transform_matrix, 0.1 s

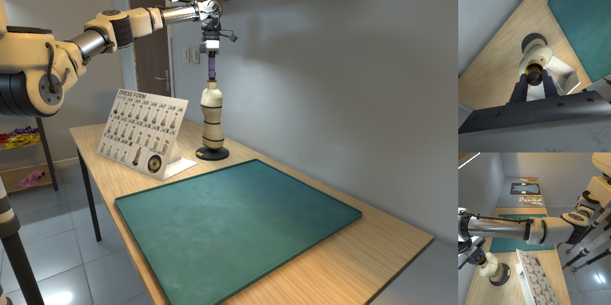R 832 274 345, 0 0 -100, -45 -89 0, 28. Base. Camera 265 -651 447, 54 76 -37, 82 -57 2
matrix: 0.893 -0.449 0.003 0.832 -0.449 -0.893 -0.001 0.274 0.003 -0.001 -1.000 0.345; gripper: 0.028
base: 0.000 0.000 0.000

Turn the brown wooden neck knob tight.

matrix: 0.877 -0.480 0.003 0.833 -0.480 -0.877 -0.001 0.274 0.003 -0.001 -1.000 0.345; gripper: 0.000
